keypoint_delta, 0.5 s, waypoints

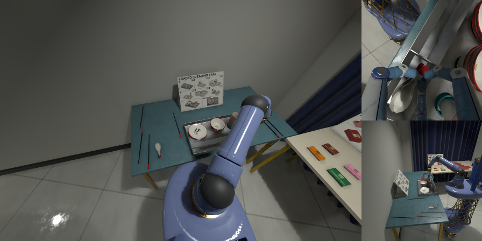R 400 765 459, -41 90 -12, -29 -1 96, 12, tips 0 -18 132, 11 6 132, -11 6 132. Base. Camera 1602, 0 78 63, 100 0 0

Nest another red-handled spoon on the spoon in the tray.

R500514500499501506502501497i501500500m499499500
